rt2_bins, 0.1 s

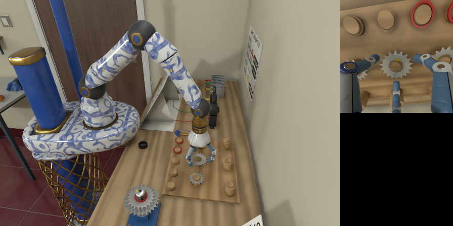R 499 -145 866, 0 0 -100, 72 69 0, 84, tips 0 -50 146, 43 25 146, -44 25 146. Base. Camera 403 -838 1553, -2 84 -55, 100 0 -3

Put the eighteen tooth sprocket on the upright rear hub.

0 128 128 127 128 128 128 103 128 128 128 128 128 128 128 128 128 128 128 128
